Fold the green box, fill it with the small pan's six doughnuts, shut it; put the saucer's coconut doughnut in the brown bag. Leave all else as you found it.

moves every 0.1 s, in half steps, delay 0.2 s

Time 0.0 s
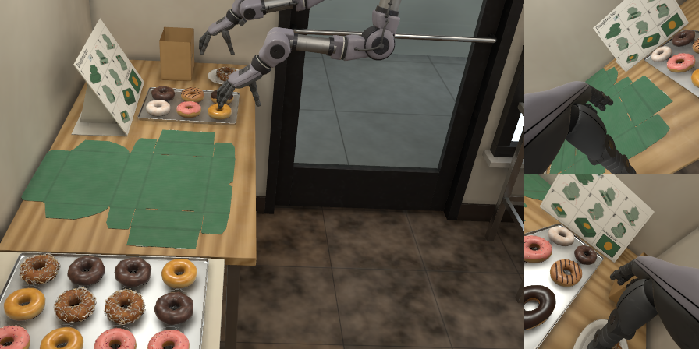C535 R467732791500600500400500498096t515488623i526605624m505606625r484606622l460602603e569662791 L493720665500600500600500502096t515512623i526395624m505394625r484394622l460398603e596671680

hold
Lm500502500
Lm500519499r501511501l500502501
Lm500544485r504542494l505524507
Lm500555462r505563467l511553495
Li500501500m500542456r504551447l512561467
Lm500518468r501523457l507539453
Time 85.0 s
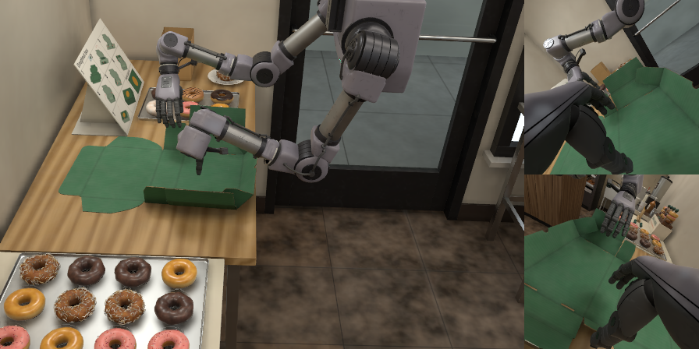C535 R444743672516599499496500400085t515497625i525596625m505597625r485597622l462594607e512701687 L465744613497594533511533406084t515503624i525404626m505403626r485404622l462406607e545718582

R501532498t500502500i500498500m500497500r500497500l500501500 L502554504t500498500i500501500r500501500l500499500
R500516500t500504501i500496501m500499500 L500536500t500491501i500504501m500502500
R498506499t500500499i500498500r500499500l500499500 L499524497t500497500i500503500m500503500r500503500l500501500
Rt500502500i500497500m500497500r500498500 L500520496t500497500m500501500
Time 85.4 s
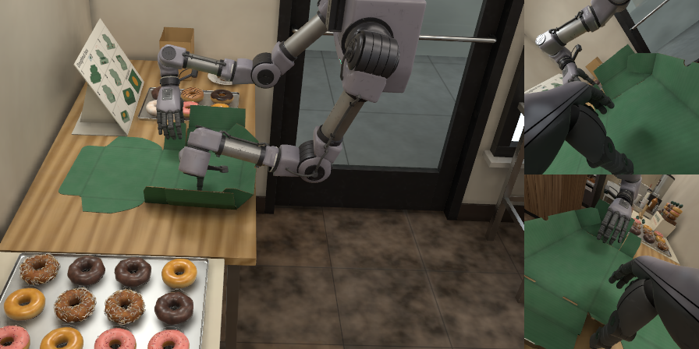C535 R444751672516599499496500400083t515498625i525595625m505596625r485595622l462593607e512701686 L465757614497594533511533406083t515501625i525404626m505403626r485404622l462405607e546719582

R500502500i500497500m500495500r500496500l500498501 L500520496t500492500i500504500m500502500r500502500l500502501
R500504500t500504500i500496500l501498501 L499520497t500501500i500500499
Ri500495500m500495500r500495500l501495502 L498516499t500497500i500502500m500502500r500501500
Rt500503500m500495500r500495500 L500514500t500505500i500499500
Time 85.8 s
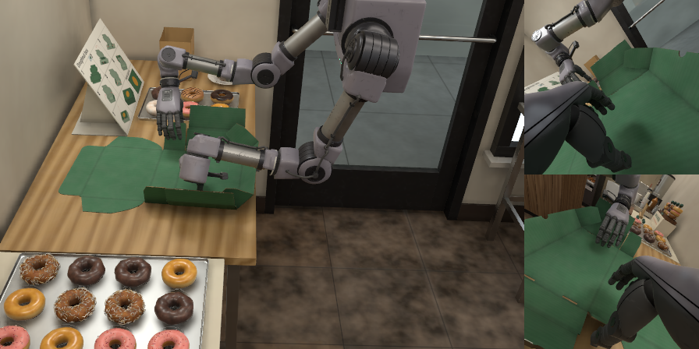C535 R444751672516599500496500400077t515500625i525591626m505592625r485592622l463591608e512701686 L465761613496594533511533406073t515495625i525408626m505406626r485406622l462407608e546719581

R501500498t500503500i500496500m500495500r500495500l501495501 L502510501
Rt500503500i500496500m500495500r500495500 L502510501
R499500497t500506500i500495500m500495500r500495500l501497500 L500512500
Rt500503500i500495500m500496500r500496500l501497499 L500512500
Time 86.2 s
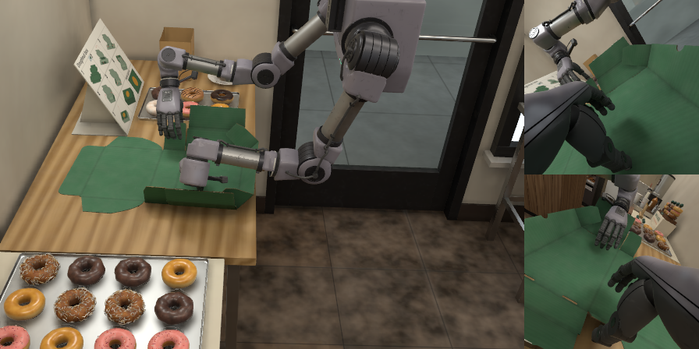C535 R444751672516599500496500400067t515504625i524586626m505586625r486586622l464585610e512701686 L466764613496594533511533406077t515499625i525407626m505407626r485406622l462408608e546719581

Rt500506500i500495500m500495500r500495500 L502516501t499501499
R503500499t500503500i500496500l501497500 L502520504
R503500499t500504500i500495500m500495500r500495500l501495500 L502520504
Rt500504500i500495500m500495500r500495500l501495500 L505520503
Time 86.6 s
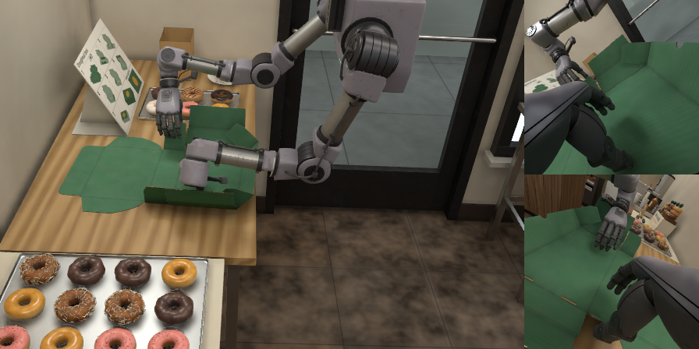C535 R443751671516599499496500400056t515510625i523580626m505580626r486580622l465581609e512701686 L465764613496595531511531406076t517498624i525407626m505407626r485406622l462408608e545719582

Ri500495500m500495500r500495500l501496500 L507520504504500500500t496503500
Rt500504500i500495500m500495500r500495500l501495500 Lt495504500
Rt500504500i499495500m500495500r500495500l501495500
Rt500505500i499495500m500495500r500495500l501496500 Lt495505500
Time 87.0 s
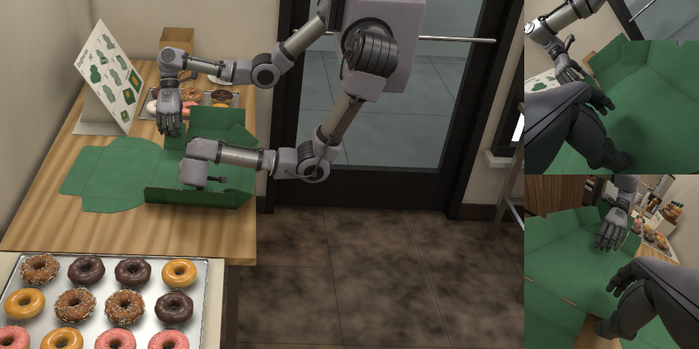C535 R443751671516599499496500400046t515514625i523574626m505574626r487575622l466575609e512701686 L465765613496595530512530405076t517498624i525407626m505407626r485406622l462408608e546719582

Rt500505500i499494500m500494500r500495500l501495500 L505518503t494505500
Rt500505500i499494500m500495500r500495500l501495500
Rt500506500i499494500m500494500r500495500l501495500 Lt494506499
Rt500506500i499494500m500494500r500495500l501495500 Lt493506499
